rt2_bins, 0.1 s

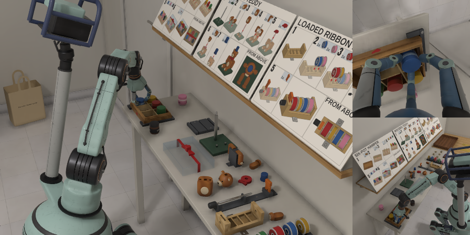R 429 467 51, 22 19 -96, 73 62 29, 40, tips 0 -30 146, 24 13 146, -24 13 147. Base. Camera -404 -1370 1065, 43 76 -48, 87 -49 0

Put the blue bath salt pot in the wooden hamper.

0 128 128 128 128 128 128 179 128 128 128 128 128 128 128 128 128 128 128 128
